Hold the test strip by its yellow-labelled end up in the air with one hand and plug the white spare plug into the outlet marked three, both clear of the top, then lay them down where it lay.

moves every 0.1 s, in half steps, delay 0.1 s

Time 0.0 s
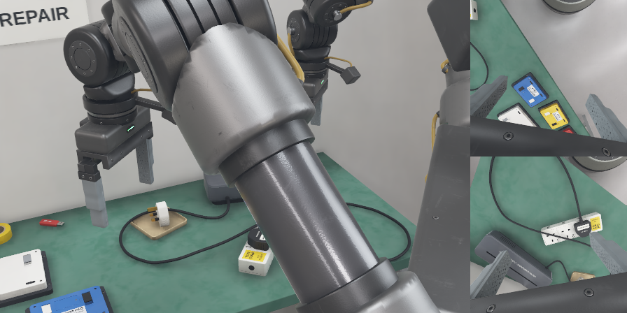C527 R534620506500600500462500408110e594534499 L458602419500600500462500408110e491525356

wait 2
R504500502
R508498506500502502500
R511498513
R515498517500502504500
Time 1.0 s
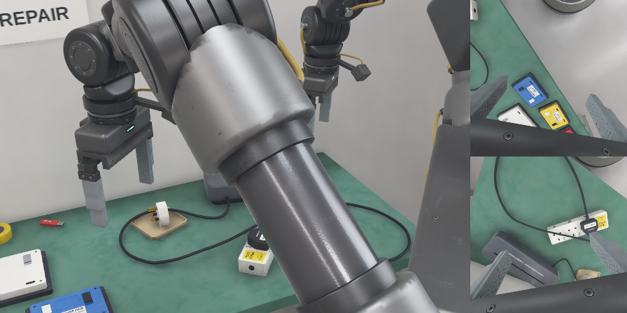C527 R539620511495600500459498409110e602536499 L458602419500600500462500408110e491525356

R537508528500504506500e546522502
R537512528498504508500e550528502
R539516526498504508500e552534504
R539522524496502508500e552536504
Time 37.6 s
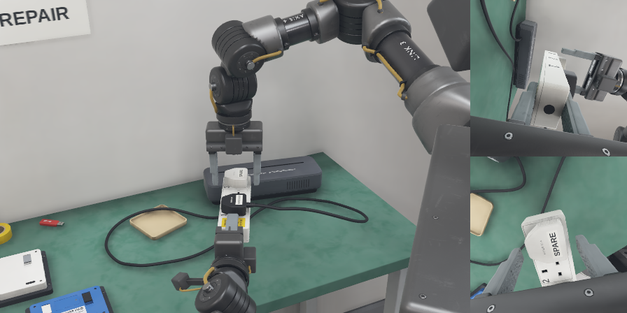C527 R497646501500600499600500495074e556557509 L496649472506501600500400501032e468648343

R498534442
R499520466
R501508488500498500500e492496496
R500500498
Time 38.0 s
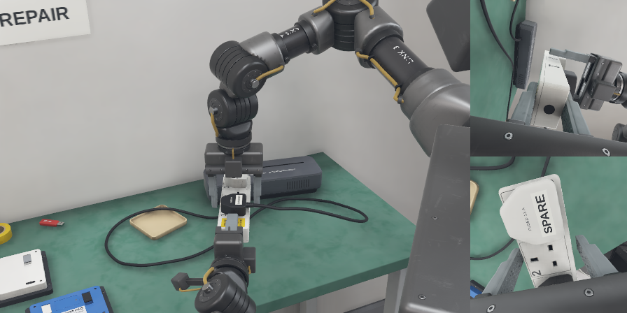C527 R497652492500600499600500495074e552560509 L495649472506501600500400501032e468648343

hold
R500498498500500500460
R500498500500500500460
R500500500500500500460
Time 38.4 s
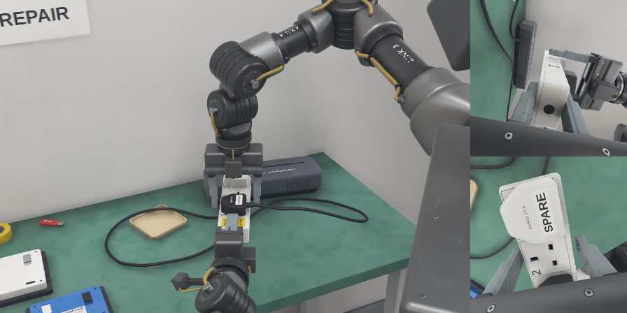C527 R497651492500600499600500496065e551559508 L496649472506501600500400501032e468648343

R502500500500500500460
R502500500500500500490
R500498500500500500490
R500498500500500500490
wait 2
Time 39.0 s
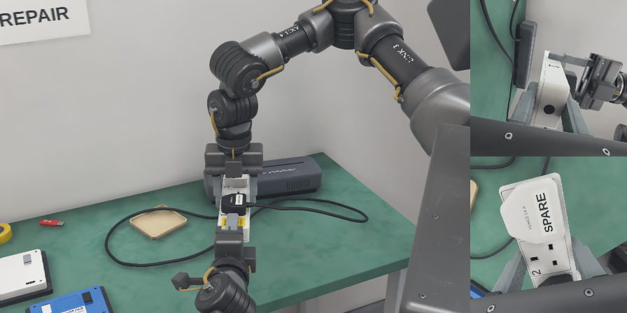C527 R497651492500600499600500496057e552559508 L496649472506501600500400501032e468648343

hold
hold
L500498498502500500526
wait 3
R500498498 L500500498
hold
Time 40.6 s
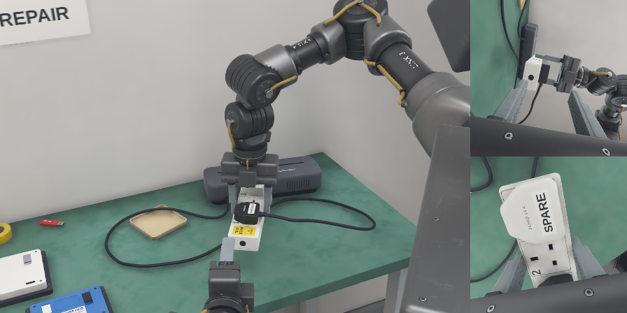C527 R506661497500600500598500481057e560568514 L494649447505500600500400500058e461650321

R529572517502516500500e519556515
R516556507e506548508
R508542502500502500500
R502520500
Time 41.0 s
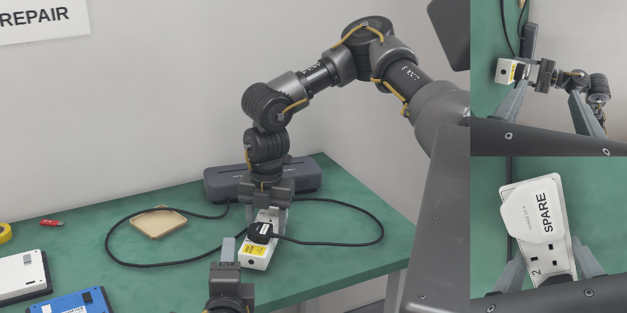C527 R513677502500600500595500469057e565580517 L494649448506500600500400500058e461651321

hold
hold
hold
hold
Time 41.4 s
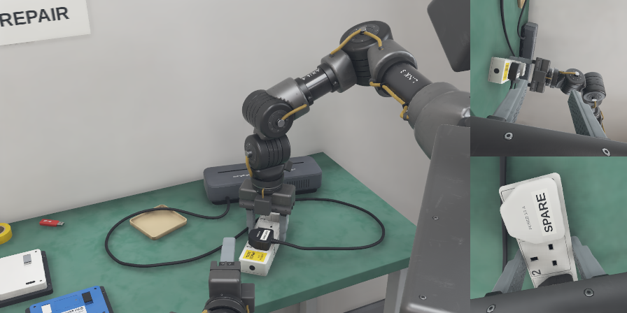C527 R513680502500600500595500469057e564581518 L494649448506500600500400500058e461651321

L500502500
hold
hold
R500500500500500500519
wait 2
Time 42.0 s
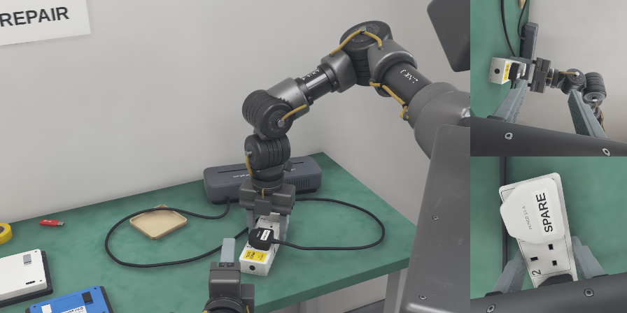C527 R513680502500600500595500469057e564581518 L494649448506500600500400500058e461651321

hold
hold
R500484500
R500458500
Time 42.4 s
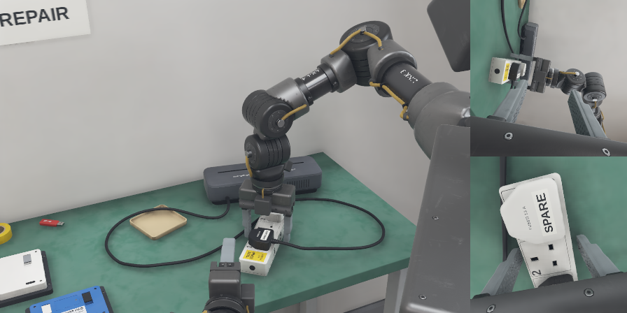C527 R513680502500600500595500469076e564581518 L494649448506500600500400500058e461651321

R500428498
R502406498
R500392500
R500390500e517440489
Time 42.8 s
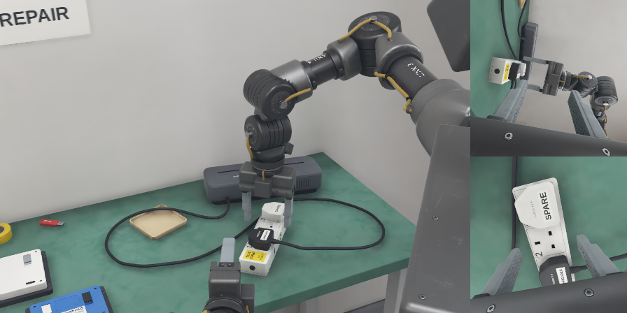C527 R513666502500600500595501469076e568576517 L494649448506500600500400500058e461651321

R500418498e509446488
R500460498
hold
hold
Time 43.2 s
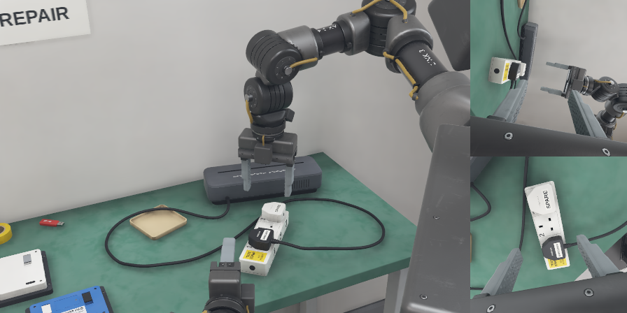C527 R513649502500600500595501469076e571566516 L494649448506500600500400500058e462650321

hold
hold
hold
hold
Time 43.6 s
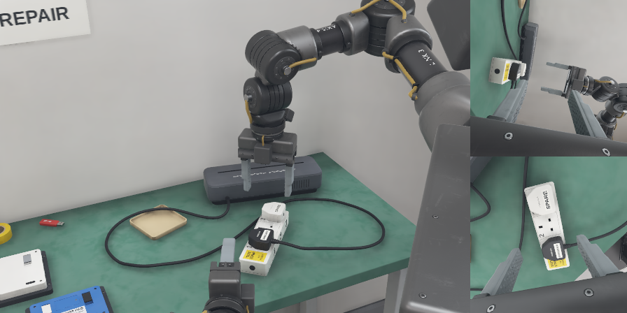C527 R513650502500600500595500469076e570566516 L494649448506500600500400500058e462651321

hold
hold
hold
hold
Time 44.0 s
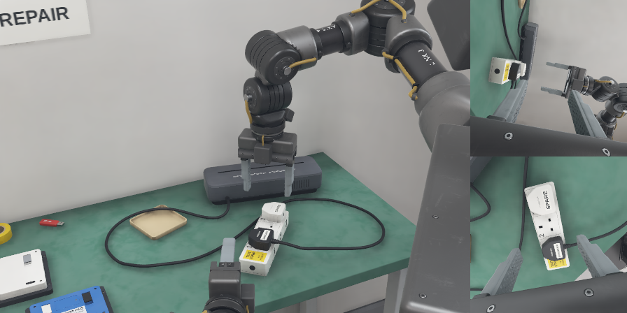C527 R513650502500600500595500469076e570566516 L494649448506500600500400500058e462651321

hold
hold
hold
hold
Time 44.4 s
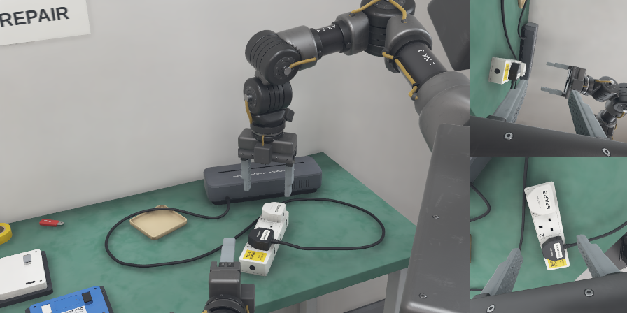C527 R513650502500600500595500469076e570566516 L494649448506500600500400500058e462651321

hold
hold
hold
hold
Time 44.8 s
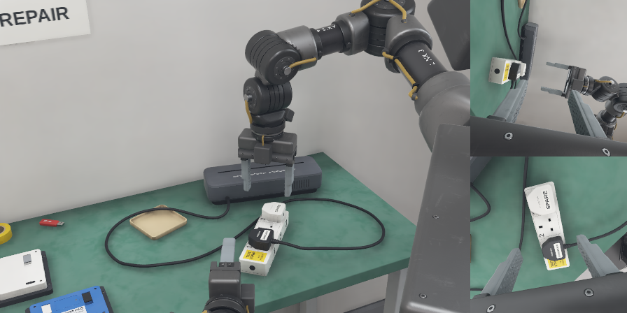C527 R513650502500600500595500469076e570566516 L494649448506500600500400500058e462651321

done
